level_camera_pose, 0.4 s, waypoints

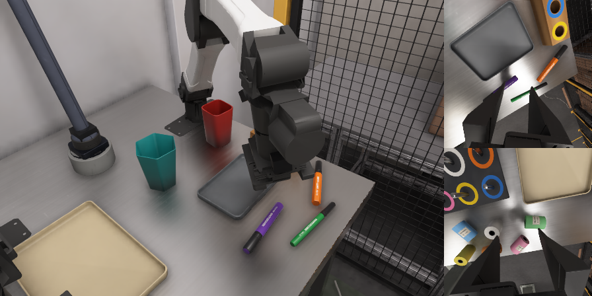R -213 408 136, 0 100 4, 64 -3 77, 75. L 83 423 472, 15 98 10, 98 -16 12, 48. Camera 526, -2 62 78, 100 3 0
R447602284500600504564497577075 L521606368515598510598484512048

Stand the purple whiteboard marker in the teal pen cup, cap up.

L509612352530595509592474471048
